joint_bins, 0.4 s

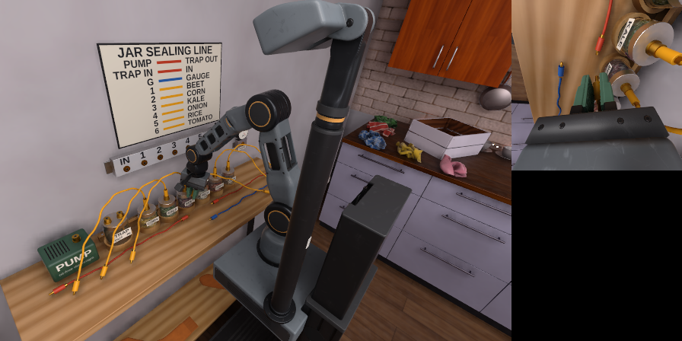R joints -8 14 123 6 34 63, 449 64 128, 14 8 -99, 86 48 16, 13. Torso joints 541. Base. Camera -214 551 757, 51 -68 -53, -76 -65 10

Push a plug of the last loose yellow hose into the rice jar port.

122 129 124 33 123 184 0 128 128 128 128
